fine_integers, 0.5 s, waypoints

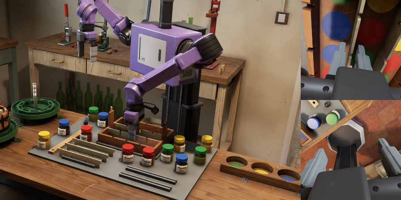R 400 -142 305, 0 0 -100, 0 -100 0, 94. L 406 225 49, 0 0 -100, -91 -41 0, 20. Base. Camera 1350 1353 789, -63 -69 -36, -75 66 6
39990,-14154,30542,31413,-23,8,9400,40592,22518,4939,26357,-17053,-9,2017,0,0,0

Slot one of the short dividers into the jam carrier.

39986,-14154,30543,31413,-21,8,9400,46414,20985,9166,26371,-17050,-35,2017,-3,0,-4
